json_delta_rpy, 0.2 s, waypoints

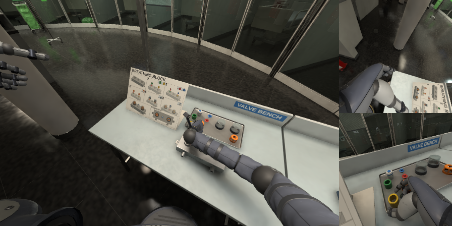R 642 -67 29, 61 36 -71, 51 -86 0, 29, tips 15 17 124, 15 77 126, 6 44 74, -10 40 66, -21 39 60. L 393 409 509, 71 -27 -65, 6 -90 43, 96, tips 15 12 123, 21 -106 124, 4 -106 125, -13 -107 122, -28 -104 102. Base. Camera 129 10 661, 68 8 -73, 12 -99 0

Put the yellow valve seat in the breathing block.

{"right": {"position": {"x": -0.5, "y": 0.0, "z": -0.3}, "grip": 0.26, "thumb": {"thumb_x": 0.0, "thumb_y": 5.0, "thumb_z": 0.0}, "index": {"index_x": 0.0, "index_y": -5.0, "index_z": 0.0}, "middle": {"middle_x": 0.0, "middle_y": 0.1, "middle_z": -0.5}, "ring": {"ring_x": 0.0, "ring_y": 0.1, "ring_z": 0.6}, "little": {"little_x": -0.5, "little_y": 0.0, "little_z": -0.3}}, "left": {"position": {"x": -0.1, "y": -0.1, "z": 0.0}}, "base": {"forward": -0.2, "left": 0.0, "turn_left": 0.0}}
